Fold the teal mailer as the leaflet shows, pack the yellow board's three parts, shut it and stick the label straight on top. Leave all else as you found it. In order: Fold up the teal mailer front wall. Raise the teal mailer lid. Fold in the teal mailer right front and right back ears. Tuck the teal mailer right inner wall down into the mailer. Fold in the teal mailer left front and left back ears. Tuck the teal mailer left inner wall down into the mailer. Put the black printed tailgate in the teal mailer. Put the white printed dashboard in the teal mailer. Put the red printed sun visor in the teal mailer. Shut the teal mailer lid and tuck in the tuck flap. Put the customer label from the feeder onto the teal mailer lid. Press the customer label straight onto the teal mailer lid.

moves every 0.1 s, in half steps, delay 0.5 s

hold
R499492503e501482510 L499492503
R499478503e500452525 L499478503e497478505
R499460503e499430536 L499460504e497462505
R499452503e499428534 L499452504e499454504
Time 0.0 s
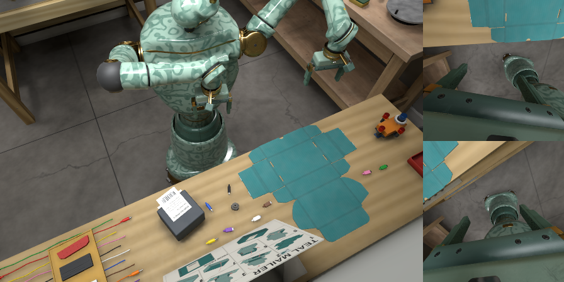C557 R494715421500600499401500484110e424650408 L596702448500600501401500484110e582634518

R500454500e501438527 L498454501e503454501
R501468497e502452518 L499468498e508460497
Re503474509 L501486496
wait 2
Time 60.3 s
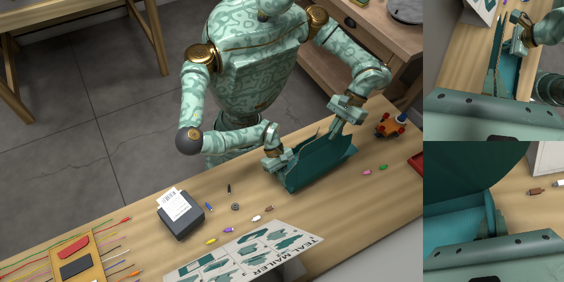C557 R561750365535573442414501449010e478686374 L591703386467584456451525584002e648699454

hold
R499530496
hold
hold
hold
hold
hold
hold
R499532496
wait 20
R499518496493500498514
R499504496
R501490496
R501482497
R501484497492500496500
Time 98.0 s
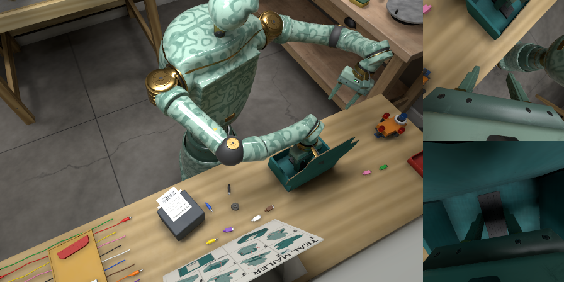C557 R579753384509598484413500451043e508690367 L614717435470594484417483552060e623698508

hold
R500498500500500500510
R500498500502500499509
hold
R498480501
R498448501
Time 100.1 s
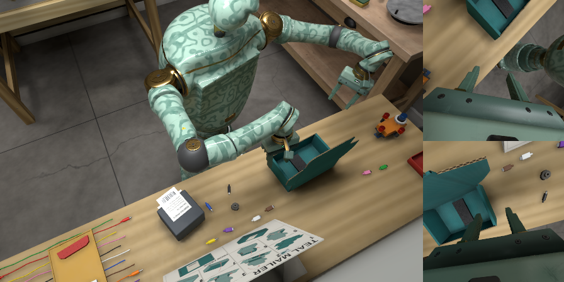C557 R545725371506598482404500471052e475667348 L614717435470594483417483552060e623698508

R396500446498528501500
R396500446497528503500
R397498444497528503500
R399498443498528501500
R398500441498530501500
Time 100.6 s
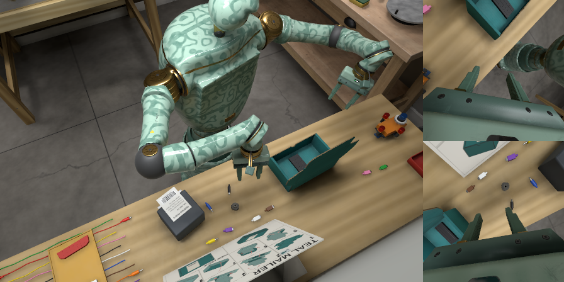C557 R519724357501598479400500494052e447666346 L614717435470594483417483552060e623698508

R398500439499530503500
R400500438499530503500
R401502438499530503500
R401502436499532503500
R403502435498532501500
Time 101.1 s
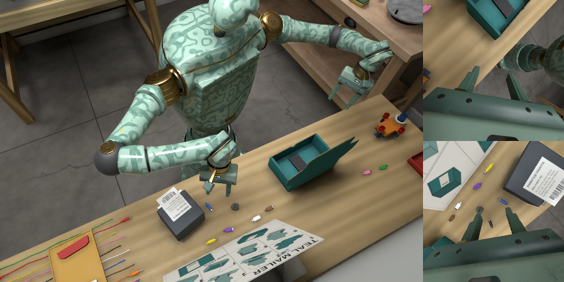C557 R493724344496598478402501519052e420670352 L614717435470594483417483552060e623698508

R402502433498532501500
R402502433499532503500
R404502433499534503500
R406502432499534503500
R406502432499534503500
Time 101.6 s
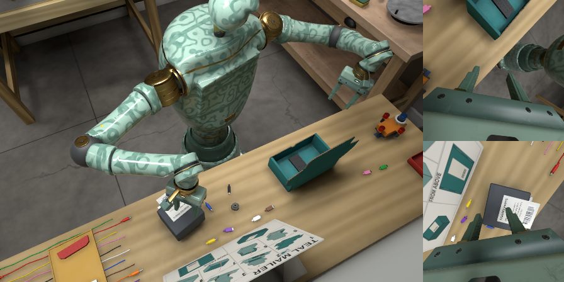C557 R467724328490597480410500544052e403676362 L614717435470594483417483552060e623698508

R405502430498534501500
R405502430498534501500
R406506432499532503500
R408512433499530503500
R409526435498526501500
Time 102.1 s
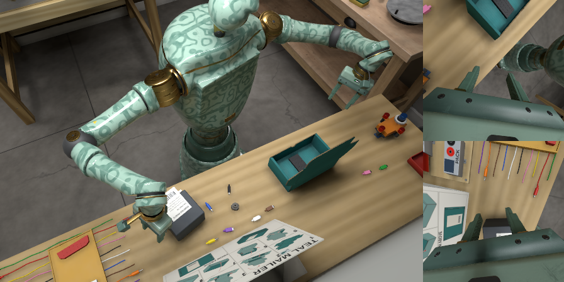C557 R443724311484597483427500568052e397679368 L614717435470594483417483552060e623698508

R410540439498520501500
R415554446499512503500
R420564451
R427566457497502503500e533504472
R436562464
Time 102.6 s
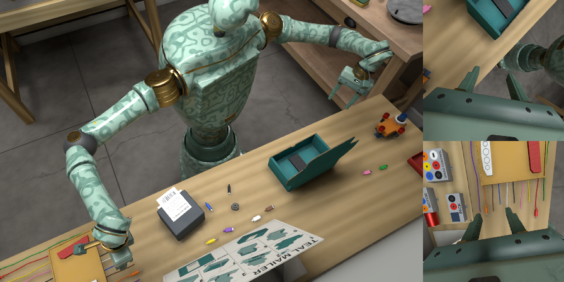C557 R419726295480597489449499586052e400678365 L614717435470594483417483552060e623698508

R454540475
R477520489
hold
hold
R497502499500500500487
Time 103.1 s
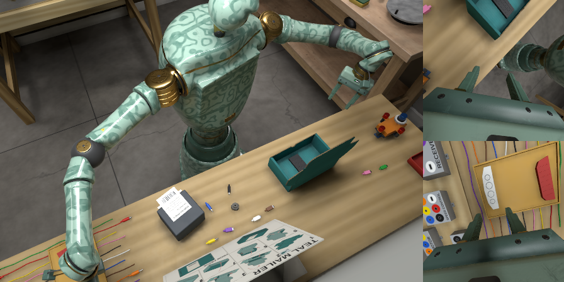C557 R399741282479597491456499590052e408679358 L614717435470594484417483552060e623698508

R488514496
R479528494498500501500
R482532496498502501500
R491528497
R497518499
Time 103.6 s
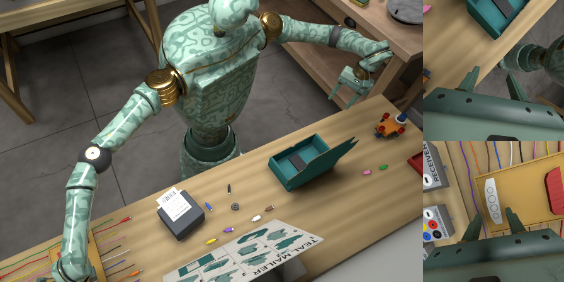C557 R395745280478597490456499590052e411681357 L614717435470594484417483552060e623698508

hold
hold
hold
R498504501503500501483
hold
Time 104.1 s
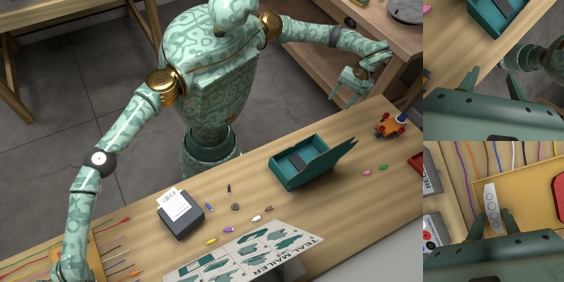C557 R391751279478597490457500590039e414684355 L614717435470594483417483552060e623698508

hold
R500504500
hold
hold
R500504500500500500490
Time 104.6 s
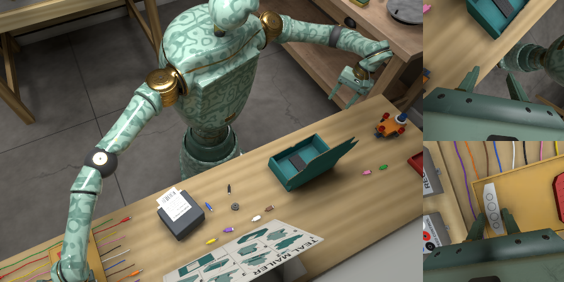C557 R391751279478597489457500590029e414684354 L614717435470594483417483552060e623698508

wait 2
R506472504
R513438508
R525412517
R538408525500498500500
R551414534500496500500
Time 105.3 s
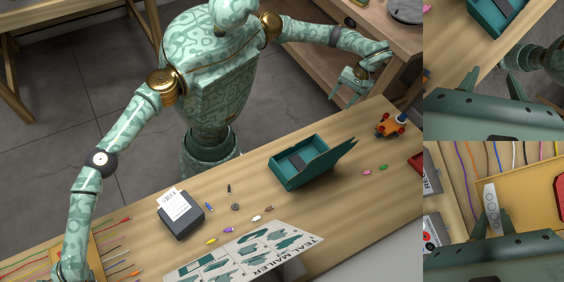C557 R391751279478597489457500590029e414684355 L614717435470594483417483552060e623698508

R561424543502492499500
R571444555502486499500
R579464567502478499500
R585482573502474499500
R588494574502472499500
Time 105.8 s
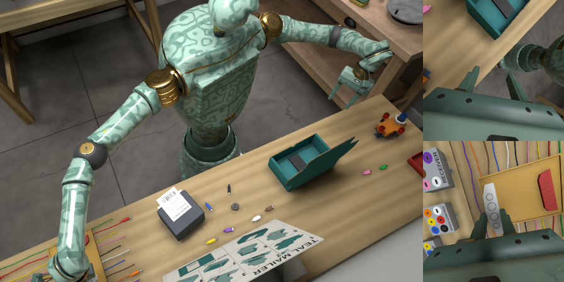C557 R398734282478597489456501590029e404678361 L614717435470594484417483552060e623698508

R588498576504472499500
R589500578504472499500
R588500576502472499500
R590500575502470499500
R591498577502470499500
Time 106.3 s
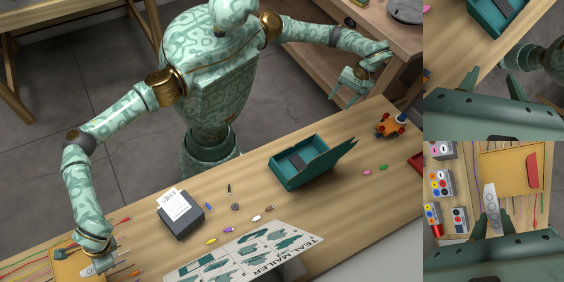C557 R418723297480597485442501581029e395679370 L614717435470594484417483552060e623698508

R591500577502470499500
R590500575504472499500
R592500573504472499500
R593500572502472499500e540482461
R595502572502472499500e549474456 Le500498500
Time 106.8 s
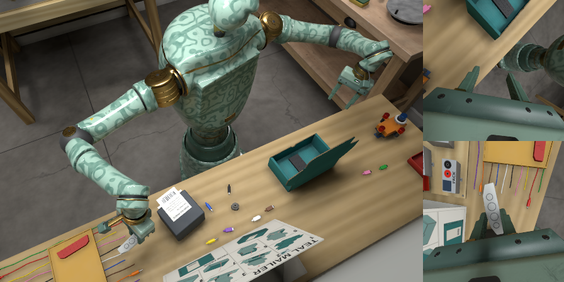C557 R440723316484597480423500564029e394680371 L614717435470594484417483552060e623698508

R597502569502472499500
R595502565502472499500
R599502564502474499500
R599502564502474499500
R601504563502474499500
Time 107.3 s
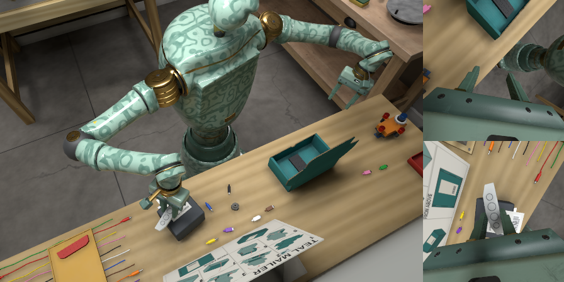C557 R464722334490597477410500543029e402676363 L614717435470594484417483552060e623698508

R602504561502474499500
R604504558502476499500
R603506556502476499500
R603506556501476497500
R605504556501476497500
